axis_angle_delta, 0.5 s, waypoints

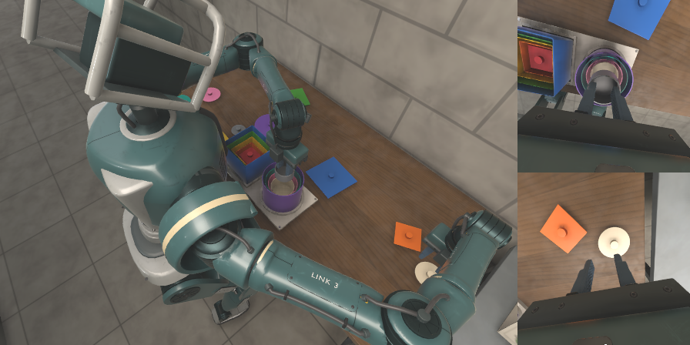R 509 -449 81, -1 1 -100, 16 -99 -1, 37. L 307 -56 164, 1 1 -100, 16 -99 -1, 28. Base. Camera 31 -425 811, 26 50 -83, 87 -49 -2

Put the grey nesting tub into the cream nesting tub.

right position: 1.1 -2.4 -2.2; rotation: -0.87 -0.41 0.26 0.4; gripper: 3.8
left position: 0.0 -0.2 -4.7; rotation: -0.61 -0.22 -0.76 0.5; gripper: 2.9
base: 0.0 0.0 0.0
